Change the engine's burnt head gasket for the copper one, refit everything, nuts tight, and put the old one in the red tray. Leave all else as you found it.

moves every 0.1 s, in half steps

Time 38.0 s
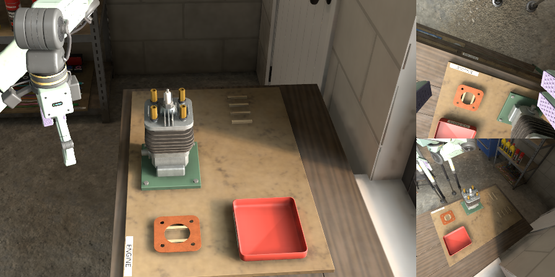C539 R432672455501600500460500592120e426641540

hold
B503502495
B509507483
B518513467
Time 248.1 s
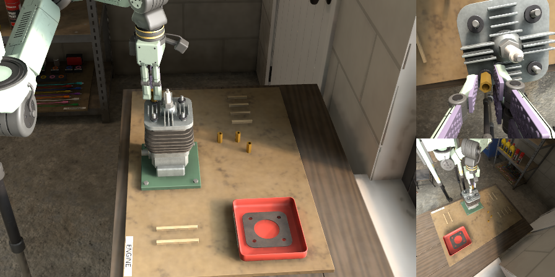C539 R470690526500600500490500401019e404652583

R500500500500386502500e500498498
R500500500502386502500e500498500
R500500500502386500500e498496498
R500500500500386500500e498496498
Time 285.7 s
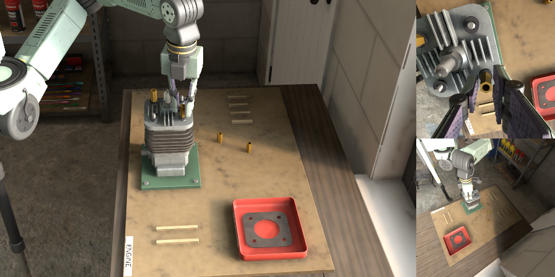C539 R489689510500600500598500479016e427648573

R500500500500552500500e520530506
R500500500500592500500
R500500500500610500500
R500500500500612498500e514524502
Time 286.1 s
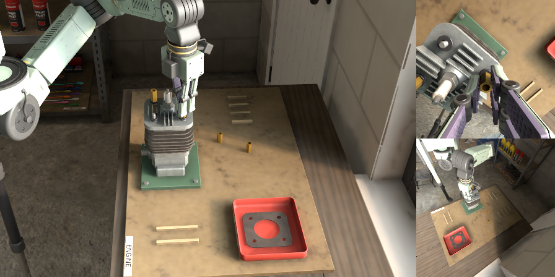C539 R489689510500600500570500429012e432657575

R500500498500612498500e498498500
R498500498500612500500e502504500
R498500500500616500500e500500500
R498500500498616500500e496496500
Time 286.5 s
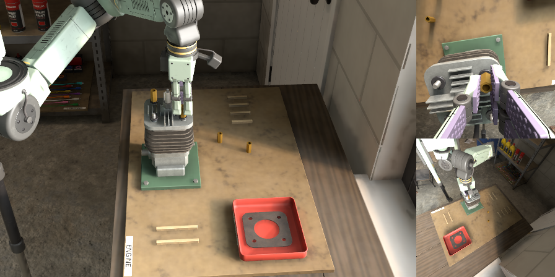C539 R489690510500600500481501402011e432657575

R498500500498612500500e500500500
R498500498500616500500e500500500
R498500498500616500500e500500500
R498500500500614500500e502504500
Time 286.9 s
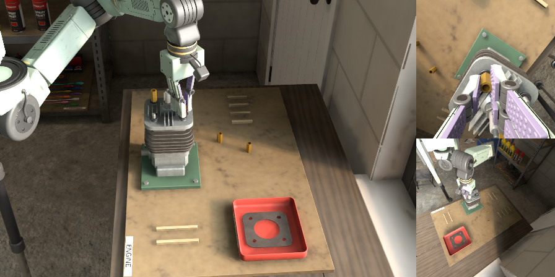C539 R489690510500600500413501452011e432657575

R498500500500612500500e498498500
R498500500500612500500e502502500
R498500500500616500500e502504502
R498500500500614500500e496496500
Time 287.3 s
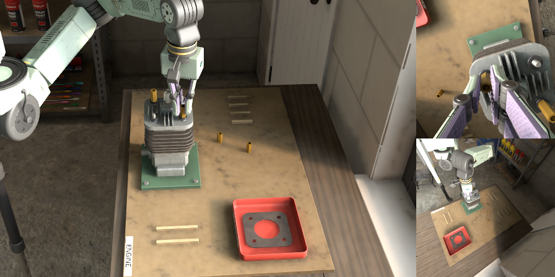C539 R489690510500600500406500535011e432658575

R498500500500614500500e494494500
R498500500500612500500e500502502
R498500500500616500500e500502502
R498500500500614500500e500504502
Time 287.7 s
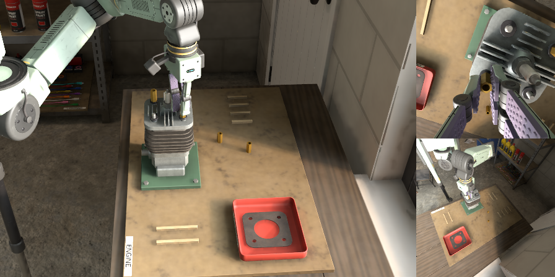C539 R489690510500600500455500590011e432657575

R498500500500614500500e498502502
R500500500500612500500e504508502
R500500500500612500500e504510502
R500500500498604500500
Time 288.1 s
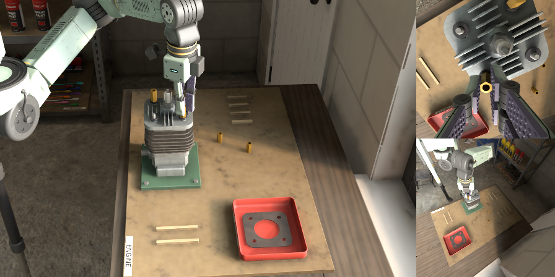C539 R489690510500600500548500588011e433659575

R500500500498566500500e510520502
R500500500500524500500
hold
hold
R500500500500496500510
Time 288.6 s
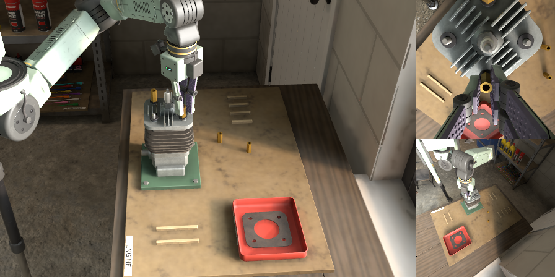C539 R489690510500600500565500576011e434661575

R500500500500484500507
R500500500500446500500
R500500500500408500500
R500500500500392500500e468448494
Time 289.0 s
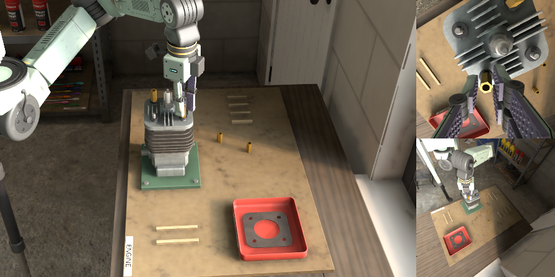C539 R489690510500600500541500591018e432657575

R500500500500384500500
R500498500500384500500e480468494
R500498502500386500500e492488498
R500500500500386500500e496496500
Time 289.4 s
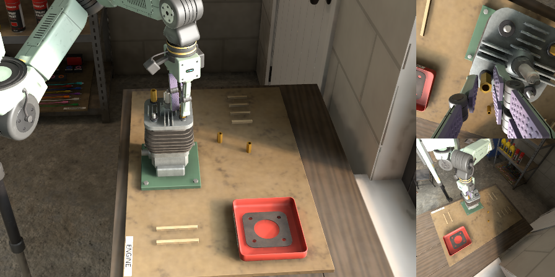C539 R489690510500600500448500585018e427649573

R500500500500384500500e500502500
R500500500500386500500e500504502
R500500500498386500500e498498500
R500500500500388500500e500500500
